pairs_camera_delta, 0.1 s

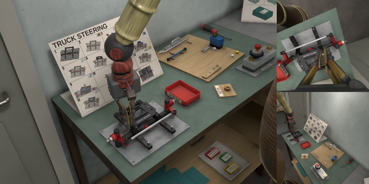R -32 96 971, 8 79 60, -93 27 -24, 8. Base. Camera 1621, -7 -79 -61

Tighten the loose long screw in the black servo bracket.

position x=+1 y=-1 z=+1 rotation rx=-0.1 ry=-2.1 rz=-1.5 grip=+5 | base forward=+0 left=+0 turn_left=+0.0
